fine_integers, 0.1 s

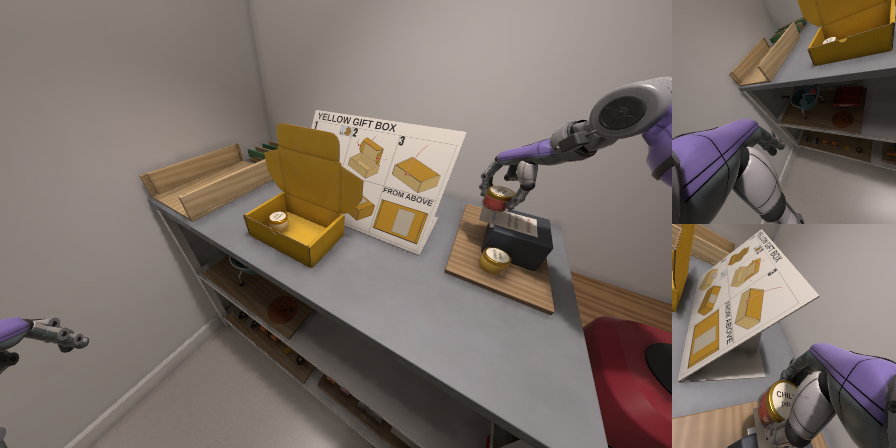R 493 -493 1013, 1 -1 -100, 100 0 1, 44, tips 15 16 124, 24 75 126, 7 75 126, -10 43 55. L 372 291 950, -11 0 -99, -99 0 11, 96, tips 15 12 123, 23 -106 124, 6 -106 125, -10 -40 66. Base. Head -17 38. Camera 185 -25 1271, 76 -22 -62, -28 -96 0
49343,-49257,101341,22093,22129,-59,4410,1472,1579,12433,2431,7493,12577,673,7485,12571,-1013,4286,5539,37237,29075,94997,21626,-21650,-1112,9600,1507,1228,12299,2325,-10555,12428,594,-10620,12530,-998,-4037,6623,0,0,0,-2883,6631

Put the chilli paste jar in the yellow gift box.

47231,-44026,101241,22129,22242,6,2939,1674,3473,12141,2309,6577,12439,654,6464,12262,-1009,4204,5603,37253,29100,94966,21631,-21654,-1108,9600,1502,1202,12308,2311,-10568,12423,600,-10622,12530,-1010,-4060,6583,15,0,-1,-2860,6636
